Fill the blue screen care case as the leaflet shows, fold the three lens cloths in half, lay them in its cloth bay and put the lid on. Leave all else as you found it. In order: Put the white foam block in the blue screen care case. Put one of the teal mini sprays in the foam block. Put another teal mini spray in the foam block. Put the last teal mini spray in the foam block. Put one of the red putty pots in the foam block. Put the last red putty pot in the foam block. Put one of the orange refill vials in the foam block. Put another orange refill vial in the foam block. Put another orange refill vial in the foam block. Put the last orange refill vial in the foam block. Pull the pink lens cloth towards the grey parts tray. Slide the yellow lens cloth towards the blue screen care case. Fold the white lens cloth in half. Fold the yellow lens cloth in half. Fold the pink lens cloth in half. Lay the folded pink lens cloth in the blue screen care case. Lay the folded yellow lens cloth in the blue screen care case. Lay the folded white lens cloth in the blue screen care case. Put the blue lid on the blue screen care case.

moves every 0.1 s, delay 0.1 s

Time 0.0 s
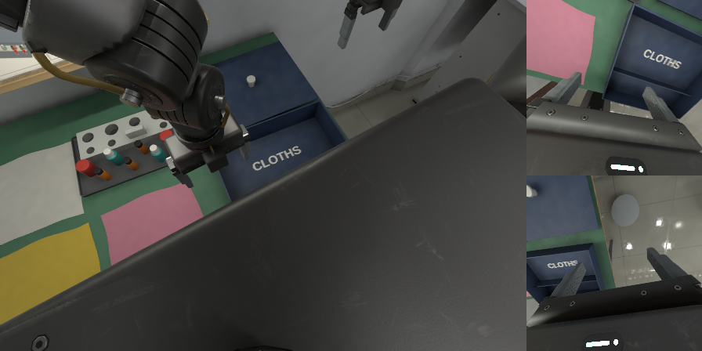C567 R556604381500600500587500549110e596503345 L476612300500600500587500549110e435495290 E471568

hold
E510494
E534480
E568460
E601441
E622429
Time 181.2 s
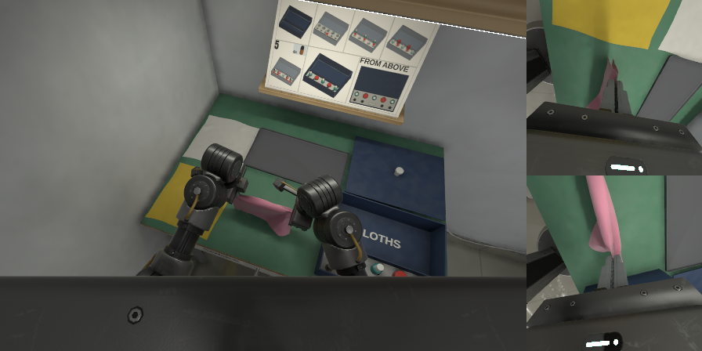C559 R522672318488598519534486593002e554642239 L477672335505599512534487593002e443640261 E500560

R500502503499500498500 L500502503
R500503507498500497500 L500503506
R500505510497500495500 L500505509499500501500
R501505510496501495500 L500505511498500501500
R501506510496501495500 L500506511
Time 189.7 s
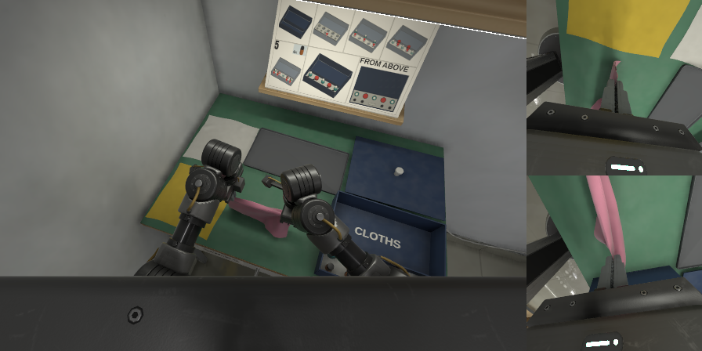C559 R519675317500600500534500594002e565641259 L474675334500600500534500594002e445639264 E500560

hold
hold
R501505501 L500505502
R501510502 L500510503
R501515503 L501515503
R501516504 L501517504
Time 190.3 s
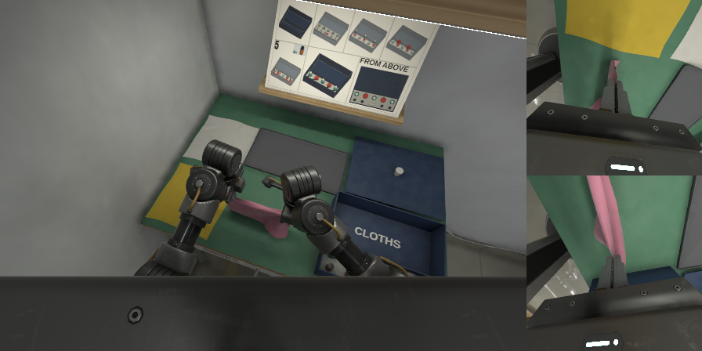C559 R519677317500600500534500594002e565641259 L474677334500600500534500594002e445639264 E500560

R502517504 L501517504
R502517504 L501517505
R503516506 L502516506
R504515508 L503515509
R505512512 L504512512
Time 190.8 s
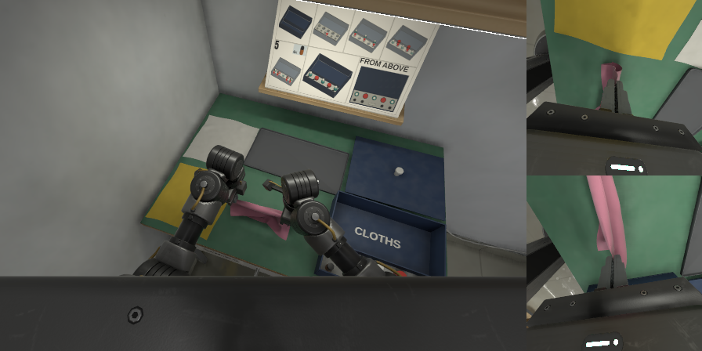C559 R520685319500600500534500594002e562641257 L475685336500600500534500594002e444639265 E500560

R506510515 L505510515
R506508518 L506507517
R507507518 L506507518
R507507518 L506506518
R507506518 L506506518
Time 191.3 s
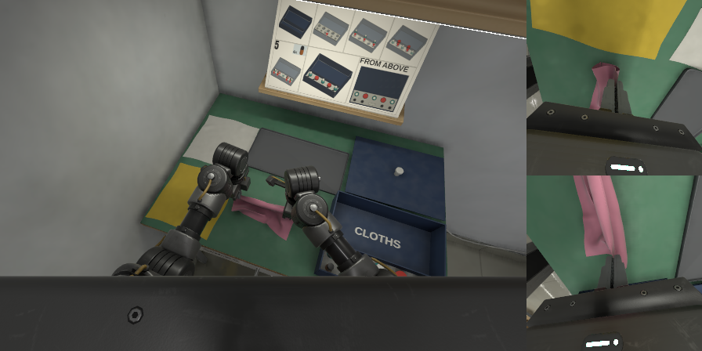C559 R522689326500600500534500594002e559641259 L477689343500600500534500594002e446636271 E500560

R507507518 L506506518
R507507518 L506507518
R507507518 L506507518
R506506518 L506506518
R506507517 L505507517
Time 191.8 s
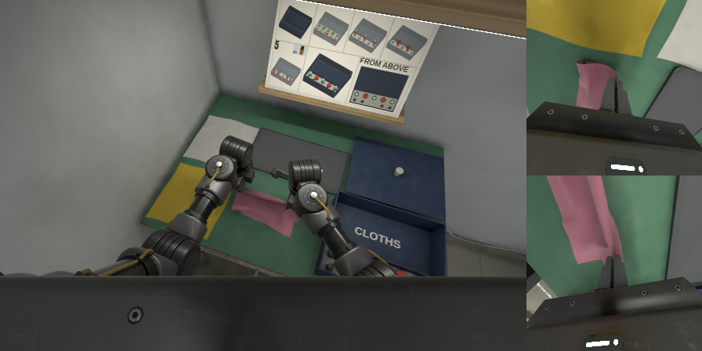C559 R525693334500600500534500594002e555639263 L480693351500600500534500594002e450632280 E500560

R506507516 L505507516
R506507514 L505507514
R505507513 L504507513
R505508512 L504507512
R505508513 L504507512
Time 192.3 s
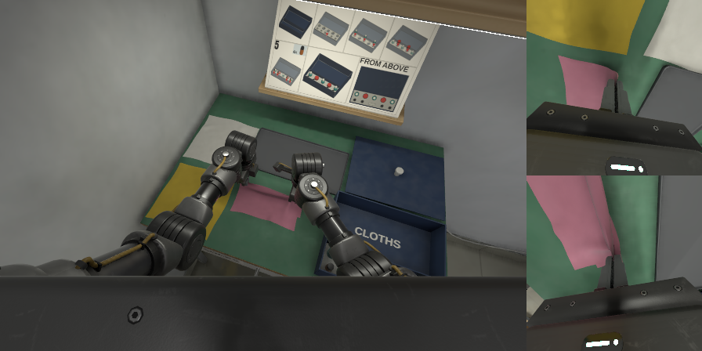C559 R528696341500600500534500594002e552638268 L483696358500600500534500594002e453627288 E500560

R505508512 L504508512
R505508512 L504508512
R504507511 L503508511
R504506510 L503506510
hold
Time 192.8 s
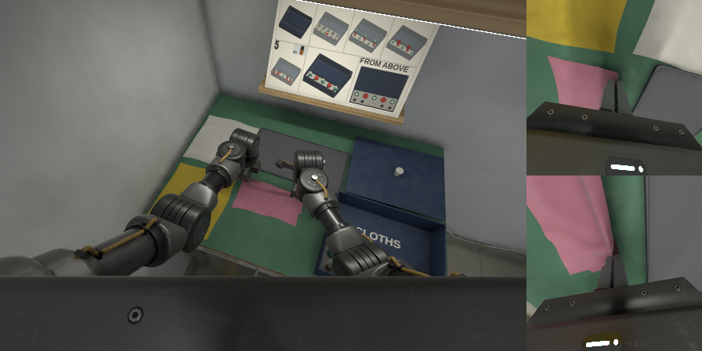C559 R530700346500600500534500594002e550636273 L485700363500600500534500594002e455622295 E500560

R502502502
hold
L499500500
hold
hold
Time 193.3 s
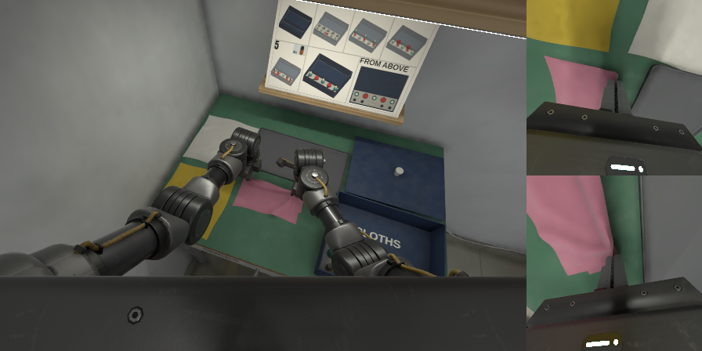C559 R530701348500600500534500594002e550635274 L485701365500600500534500594002e457619298 E500560

R501500502500500500523 L500501502500500500523
R502500504500500500532 L501500504500500500532
R502497505 L501497504
R501493505500500500527 L502493504500500500521
R501488503 L501489503
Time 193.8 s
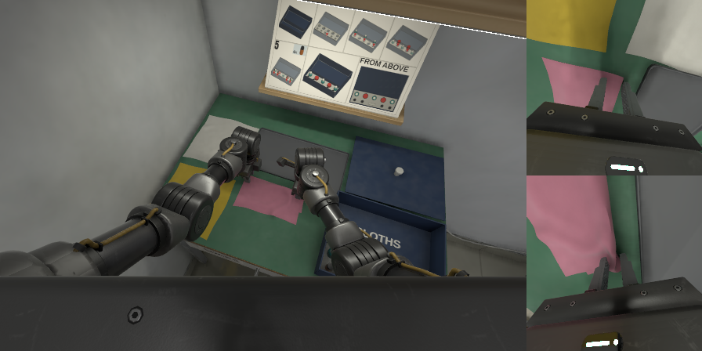C559 R531701349500600500534500594029e550635275 L486701366500600500534500594034e457618299 E500560

R501486502500500500503 L501485502500500500503
R500484499 L500483499
R499481497 L499481496
R497478493 L497479493
R496476490 L496477490
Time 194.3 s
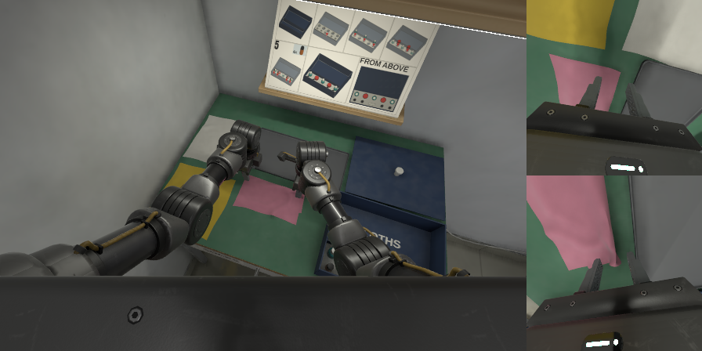C559 R531694349500600500534500594044e551635275 L486694366500600500534500594044e456620297 E500560

R496479489 L496479489
R498484491 L497484491
R499492495 L498491495
hold
hold
